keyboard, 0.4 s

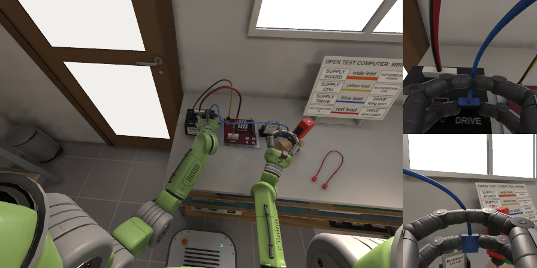R 339 522 379, 47 -26 84, 87 1 -49, 0, tips 19 -9 129, 18 0 130, -18 17 130, -18 -18 130. L 36 623 552, 8 42 91, 100 0 -8, 0, tips 18 9 131, 18 -5 132, -18 -18 130, -18 17 129. Base. Camera 1589, 0 81 58, 100 0 0

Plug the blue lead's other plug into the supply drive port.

-
